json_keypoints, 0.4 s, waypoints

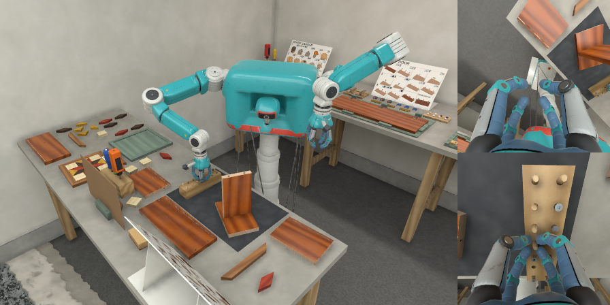R 342 -252 59, -1 0 -100, -97 -25 1, 15, tips 0 -14 123, 14 0 123, 0 15 123, -15 0 123. L 383 242 348, 1 -1 -100, 86 -51 1, 29, tips 0 21 123, 22 0 123, 0 -21 123, -21 0 123. Base. Camera 1494 235 967, -81 -25 -52, -28 96 -2
{"right": {"points": [342.5, -251.7, 179.5, 358.9, -247.4, 59.4, 324.6, -256.2, 59.6], "thumb": [0.0, -13.7, 123.0], "index": [14.1, 0.0, 122.9], "middle": [0.0, 15.1, 123.2], "ring": [-14.5, 0.0, 123.3]}, "left": {"points": [382.6, 242.8, 468.1, 404.7, 229.1, 348.4, 362.3, 254.1, 347.8], "thumb": [0.0, 21.3, 123.5], "index": [21.7, 0.0, 123.1], "middle": [0.0, -21.3, 123.0], "ring": [-21.5, 0.0, 123.2]}, "base": [0.0, 0.0, 0.000]}

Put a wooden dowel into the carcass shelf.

{"right": {"points": [340.1, -252.4, 178.2, 356.4, -248.1, 58.1, 322.4, -256.9, 58.3], "thumb": [0.0, -13.5, 123.3], "index": [14.3, 0.0, 122.9], "middle": [0.0, 15.2, 123.3], "ring": [-14.4, 0.0, 123.3]}, "left": {"points": [382.5, 242.8, 468.1, 404.7, 229.0, 348.4, 361.9, 254.2, 347.9], "thumb": [0.0, 21.4, 123.5], "index": [21.3, 0.0, 122.9], "middle": [0.0, -22.1, 123.0], "ring": [-21.4, 0.0, 123.3]}, "base": [0.2, 0.0, 0.000]}
